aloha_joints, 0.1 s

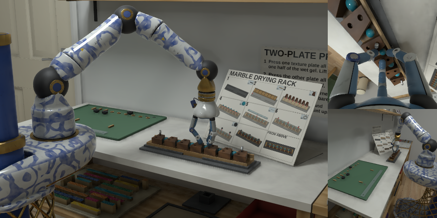R joints 22 50 -37 89 35 53 -12, 418 -378 66, 0 0 -100, 51 -86 0, 22, tips 0 -19 146, 17 10 146, -16 9 146. Torso joints 533. Base. Camera -942 -1125 597, 80 54 -26, 56 -83 -1
[0.381, 0.867, -0.649, 1.561, 0.614, 0.923, -0.203, 0.16, 0.000, -0.019, 0.146, 0.017, 0.010, 0.146, -0.016, 0.009, 0.146, 0.533, 0.000, 0.000, 0.000]

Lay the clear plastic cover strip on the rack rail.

[0.374, 0.844, -0.660, 1.556, 0.597, 0.949, -0.192, 0.16, 0.000, -0.019, 0.146, 0.017, 0.009, 0.146, -0.016, 0.009, 0.146, 0.533, 0.000, 0.000, 0.000]
